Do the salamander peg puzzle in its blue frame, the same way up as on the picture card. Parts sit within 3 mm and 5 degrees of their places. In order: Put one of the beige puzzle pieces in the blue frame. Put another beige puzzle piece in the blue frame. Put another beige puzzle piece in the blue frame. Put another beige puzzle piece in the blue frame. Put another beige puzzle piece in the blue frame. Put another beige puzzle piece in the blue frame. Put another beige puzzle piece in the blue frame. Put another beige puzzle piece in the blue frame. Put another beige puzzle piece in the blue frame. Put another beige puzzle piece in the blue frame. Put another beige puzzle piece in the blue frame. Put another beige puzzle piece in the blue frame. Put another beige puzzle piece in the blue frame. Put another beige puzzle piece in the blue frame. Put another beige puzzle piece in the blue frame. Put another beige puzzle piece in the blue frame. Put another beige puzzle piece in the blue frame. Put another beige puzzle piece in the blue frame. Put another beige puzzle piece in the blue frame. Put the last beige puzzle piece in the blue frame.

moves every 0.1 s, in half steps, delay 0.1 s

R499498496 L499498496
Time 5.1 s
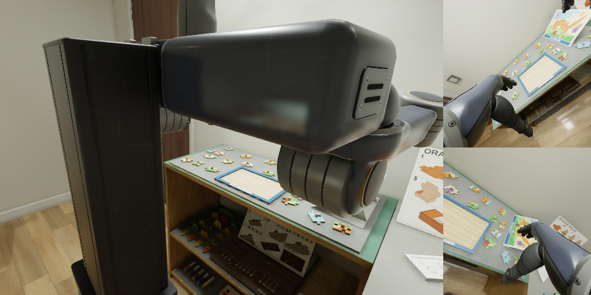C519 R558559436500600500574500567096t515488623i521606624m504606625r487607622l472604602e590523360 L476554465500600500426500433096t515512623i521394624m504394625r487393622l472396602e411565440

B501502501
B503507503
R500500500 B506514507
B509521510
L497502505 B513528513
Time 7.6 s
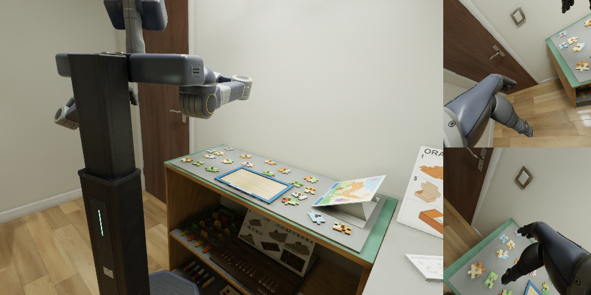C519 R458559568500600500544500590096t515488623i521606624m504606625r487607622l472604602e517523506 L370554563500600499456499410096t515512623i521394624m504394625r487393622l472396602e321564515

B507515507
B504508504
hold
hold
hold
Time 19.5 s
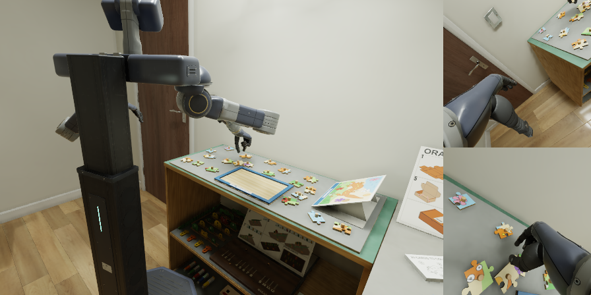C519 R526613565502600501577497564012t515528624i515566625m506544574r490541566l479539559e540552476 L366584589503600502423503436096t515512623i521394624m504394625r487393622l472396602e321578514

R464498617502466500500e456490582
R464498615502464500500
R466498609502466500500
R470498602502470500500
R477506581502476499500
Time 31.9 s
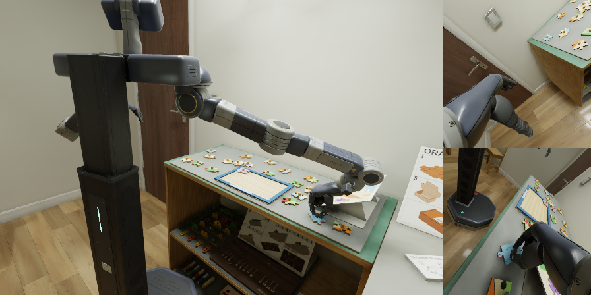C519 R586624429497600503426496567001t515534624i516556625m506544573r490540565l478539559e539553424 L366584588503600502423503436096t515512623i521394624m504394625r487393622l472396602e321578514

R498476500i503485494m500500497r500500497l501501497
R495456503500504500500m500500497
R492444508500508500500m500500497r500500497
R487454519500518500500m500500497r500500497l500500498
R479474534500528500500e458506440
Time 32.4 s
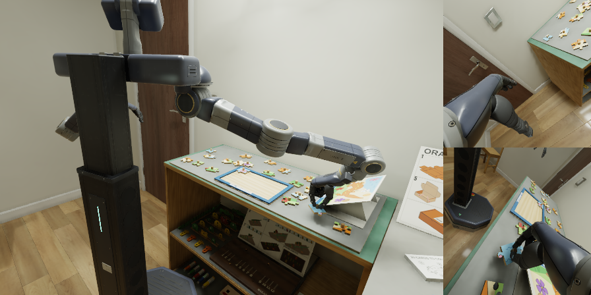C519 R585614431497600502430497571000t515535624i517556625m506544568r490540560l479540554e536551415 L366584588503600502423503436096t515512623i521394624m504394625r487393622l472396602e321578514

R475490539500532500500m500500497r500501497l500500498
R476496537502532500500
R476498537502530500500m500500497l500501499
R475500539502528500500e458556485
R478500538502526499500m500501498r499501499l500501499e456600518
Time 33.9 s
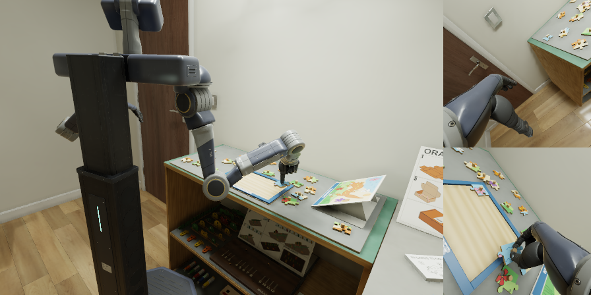C519 R562612472501600503534496594000t516535624i517556625m506545563r490543555l478542550e494601431 L366584589502600502423503436096t515512623i521394624m504394625r487393622l472396602e321578514

R458500568500556500500e426522562
R461500564500552500500
R464500561500550500500
R467500556500546500500
R472498553500542500500
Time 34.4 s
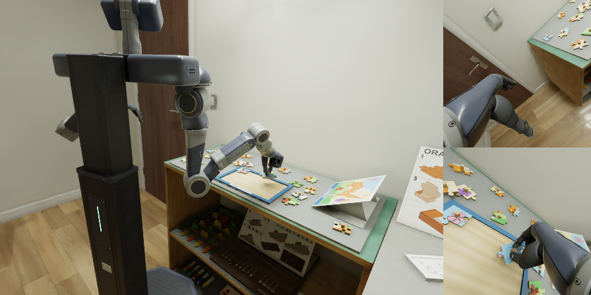C519 R551612491503600502576497565000t516535624i517556625m506545563r490543555l478542550e475606447 L366584589503600502423503436096t515512623i521394624m504394625r487393622l472396602e321578514

R474498547500540498500
R474500543500538498500t503516494
R476502544502534500500
R477500542501534502500
R477500540500534502500
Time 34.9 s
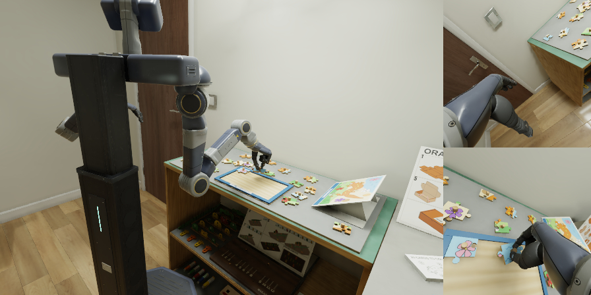C519 R544612504504600501594496534000t516535624i517556625m506545563r490543555l478542550e473606447 L366584589503600502423503436096t515512623i521394624m504394625r487393622l472396602e321578514

R480502538500534500500
R481506534500530500500
R482508529500524500500
R490514516500514500500
R497518505502506500500
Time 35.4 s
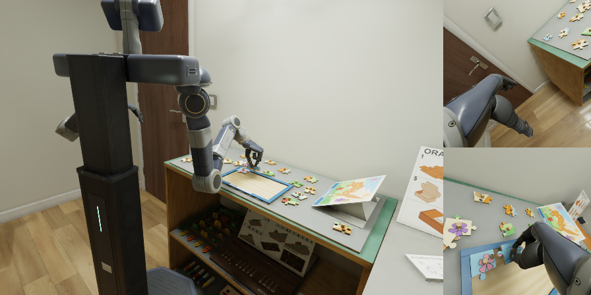C519 R539614514504600500600496508000t516535624i517556625m506545563r490543555l478542550e485605449 L366584589503600502423503436096t515512623i521394624m504394625r487393622l472396602e321578514

R498514500
R500506498
hold
R500502498
hold
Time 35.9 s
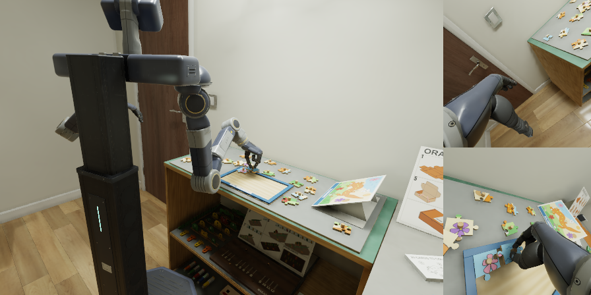C519 R538616515504600500600496506000t516535624i517556625m506545563r490543555l478542550e484605449 L366584589503600502423503436096t515512623i521394624m504394625r487393622l472396602e321578514

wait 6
R503500497
hold
R501500496
hold
hold
R500500498
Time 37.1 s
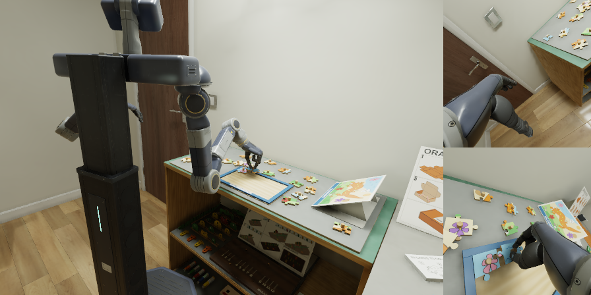C519 R539617514504600500600496506000t516535624i517556625m506545563r490543555l478542550e484606449 L366584589503600502423503436096t515512623i521394624m504394625r487393622l472396602e321578514

hold
Rt503516494
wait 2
R499506498496500499500
R496514499494500499500
R496516499
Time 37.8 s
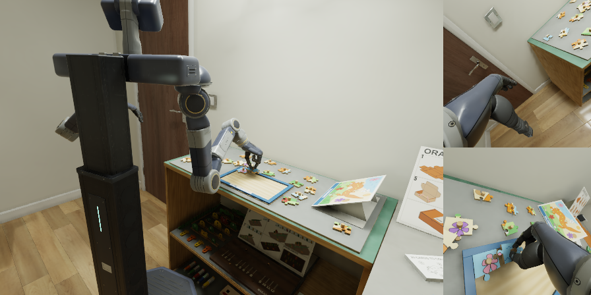C519 R539617514504600499600496507000t517535624i517556625m506545563r490543555l478542550e484606449 L366584589503600502423503436096t515512623i521394624m504394625r487393622l472396602e321578514

R499512498498500500500
R500510498
R500508498
R500506498
R500508498
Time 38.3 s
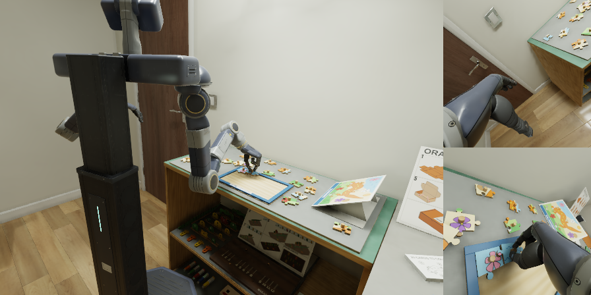C519 R538621515505600497600496507000t517535624i517556625m506545563r490543555l478542550e482606449 L366584589503600502423503436096t515512623i521394624m504394625r487393622l472396602e321578514

R500510498500498500500
R500512498
R500512498500498502500
hold
hold
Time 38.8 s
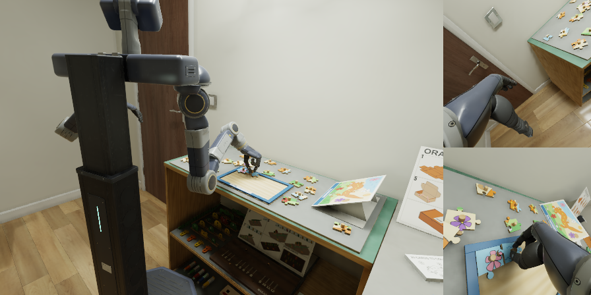C519 R538622514505600497600496508000t517537623i517557626m506545563r490543555l478542550e481606448 L365584588503600502423503436096t515512623i521394624m504394625r487393622l472396602e321578514

R502502499
R502494499500502500500
R502490500
R500488498
Rt502514495i502483493
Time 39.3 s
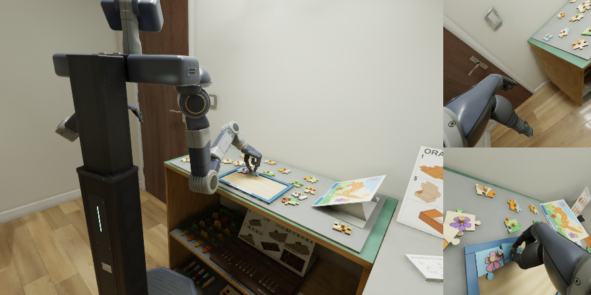C519 R538621515504600497600496507000t517536623i517557626m506545563r490543555l478542550e482606449 L366585589503600502423503436096t515512623i521394624m504394625r487393622l472396602e321578514

hold
hold
hold
hold
R500498498
hold
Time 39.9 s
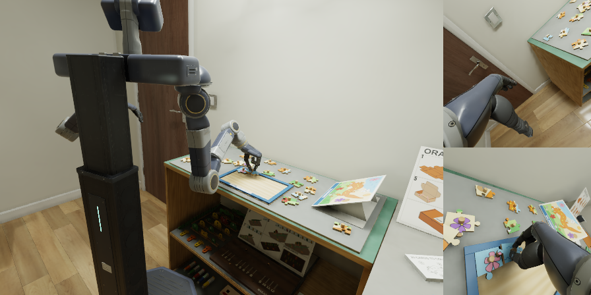C519 R538620515504600497600496507000t518536623i518557626m506545563r490543555l478542550e483606449 L366584589503600502423503436096t515512623i521394624m504394625r487393622l472396602e321578514

hold
hold
R499500498498492493500
R497500497497484487500
R497502497499490489500
R499504498
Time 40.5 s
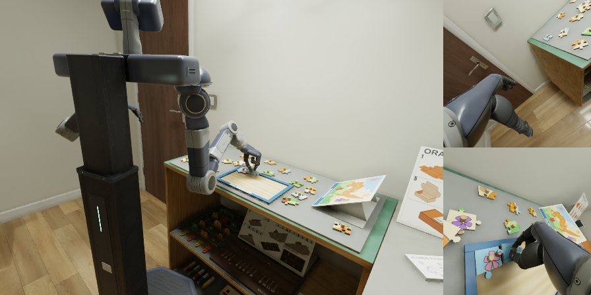C519 R538620514509600496599491513000t518536623i518557626m506545563r490543555l478542550e479606448 L366584589503600502423503436096t515512623i521394624m504394625r487393622l472396602e321578514

R500508498
R501510496500498500500
R501510496
R500508498502498500500
R500506498
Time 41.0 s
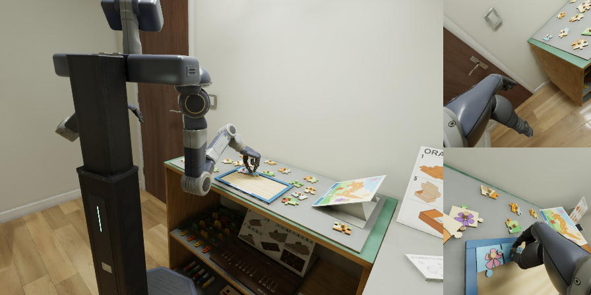C519 R538622514511599496598489515000t518536623i518557626m506545563r490543555l478542550e475606447 L366584589503600502423503436096t515512623i521394624m504394625r487393622l472396602e321578514

hold
Rt500514496i501483493
hold
Rt500511497i501487495
R500498498t501504499i502496499
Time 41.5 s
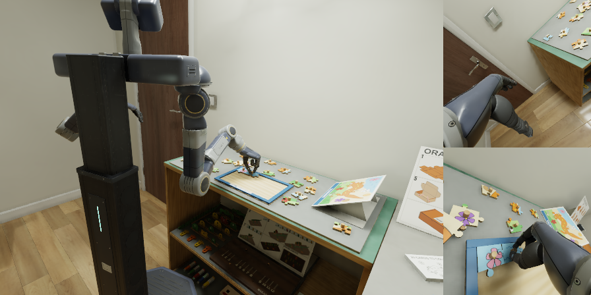C519 R538623514511599497598490516000t517536624i516557625m506545563r490543555l478542550e474606447 L366584589503600502423503436096t515512623i521394624m504394625r487393622l472396602e321578514

R500498498t501500499i502500500
R500496498t501499499i501502500
R500494498t500498500i500503500
R500488498t500497500i500504500
R499480498t499494501i499506500m500499503r500498502l500499502
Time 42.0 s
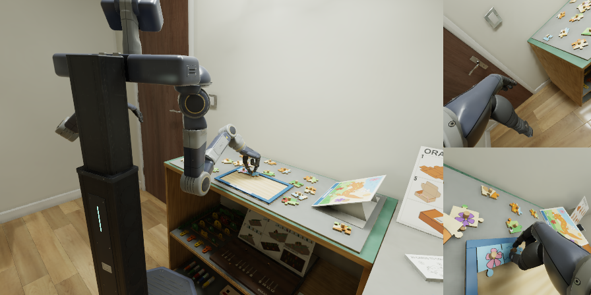C519 R538622514511599497598490516003t517534624i518559626m506545563r490543555l478542550e475606447 L366584589503600502423503436096t515512623i521394624m504394625r487393622l472396602e321578514

R495466505500496500500t499496501m500499506r500499504l500499503
R487456517500488500500t498497501i498504500m500500507r500498507l501498506e551494509
R470464546500474502500m500500506l501499503
R455482569500462502500t499499500m500500502r500499503
R442492588501452502500m500500502r500500502l501499503
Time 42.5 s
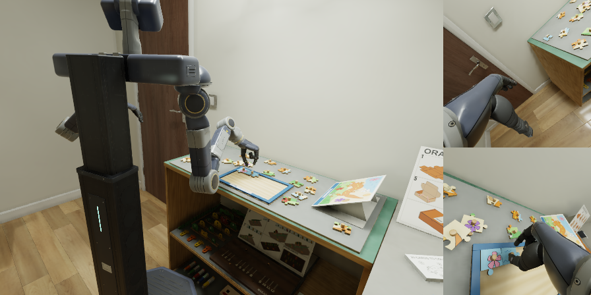C519 R534613520511599498596490526011t516528625i516566626m506544570r490541562l478540555e485605449 L366584589503600502423503436096t515512623i521394624m504394625r487393622l472396602e321578514

R436496595501448504500m500500502r500500502
R436498597501446504500
R436500597501446504500m500500502r500500502l500500502
R436500597501446504500m500500502e554474549
R435500599501446504500e552468555
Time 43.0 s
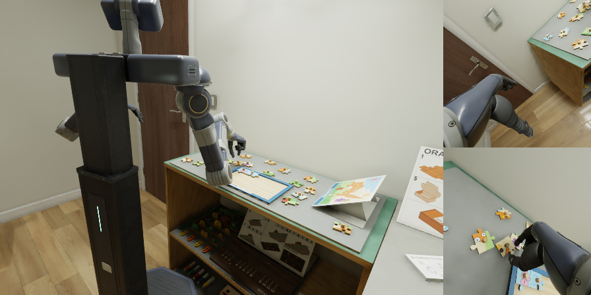C519 R517613546508600502573493568012t515528625i516566626m506544572r490541565l479539558e498601458 L366584589503600502423503436096t515512623i521394624m504394625r487393622l472396602e321578514

R437500600501446504500r500499501e544464561
R437498600501446504500e536462567
R435498599501446504500e529458571
R435498599501446504500e520452575
R437498600501448504500e511448579
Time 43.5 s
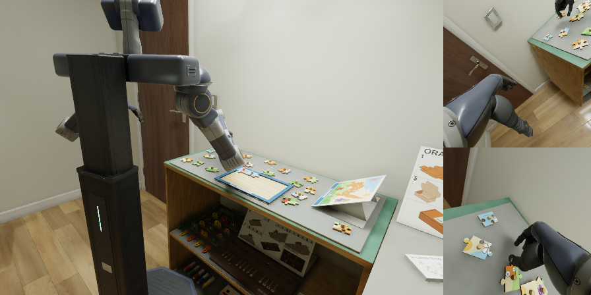C519 R501613571504600503535496594012t515528625i516566626m506544574r490540566l479539559e510591477 L366585589503600502423503436096t515512623i521394624m504394625r487393622l472396602e321578514

R441502594501450504500
R452512574501460502500
R468520552503472503500
R485526527503484503500
R496526507
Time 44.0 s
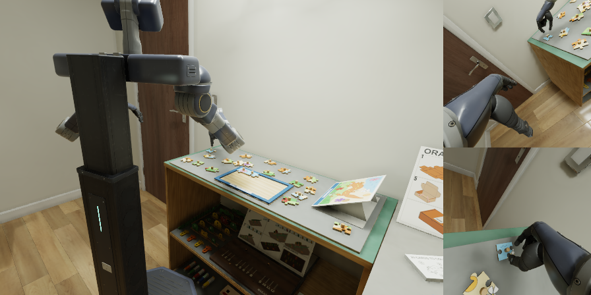C519 R484616597500600502490498599012t515528625i516566626m506544574r490540566l479539559e509579496 L366585589503600502423503436096t515512623i521394624m504394625r487393622l472396602e321578514

R502520499502500500500
R503512497
hold
hold
hold
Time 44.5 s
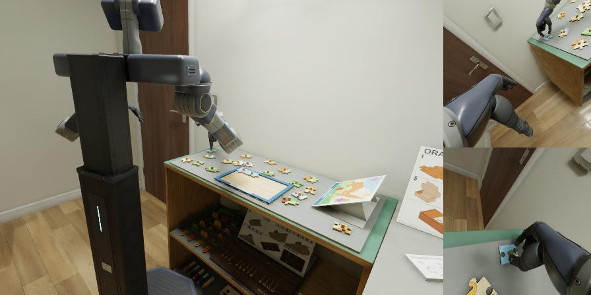C519 R483620598500600503487497599012t515528625i516566626m506544574r490540566l479539559e508580496 L366584589503600502423503436096t515512623i521394624m504394625r487393622l472396602e321578514

R501510496
R501520494t500505500i500495500
R501520494t500506500i500494500
R503514497i500494500
Rt499505500i500493500
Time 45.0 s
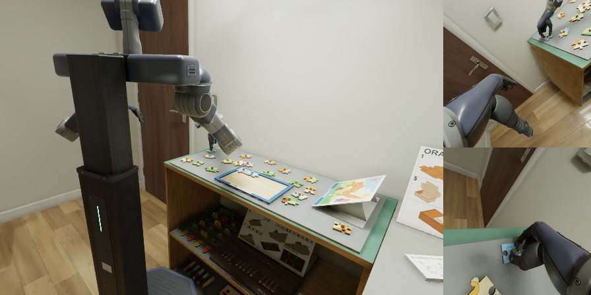C519 R483624598499600503487497599007t515531625i516563626m506544574r490540566l479539559e507581495 L366584589503600502423503436096t515512623i521394624m504394625r487393622l472396602e321578514

Rt500505500i501494500
R500502498t500506500i501493500
Rt500504499i501494499
Rt501510496i502488495m500500498r500500498l500500499
Rt502517493i503483492m500500497r500500497l501500497
